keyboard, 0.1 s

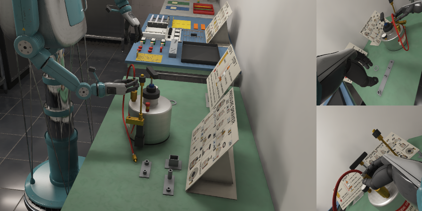R -70 608 1321, 65 -1 76, 76 -3 -65, 12, tips 15 33 124, 24 59 125, 7 60 125. L -104 529 1689, 0 100 0, -81 0 58, 39, tips 15 -20 124, 23 -74 126, 6 -74 125. Base. Camera 868, 3 48 88, 100 -6 0

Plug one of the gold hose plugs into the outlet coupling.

R> f3 i1 x12
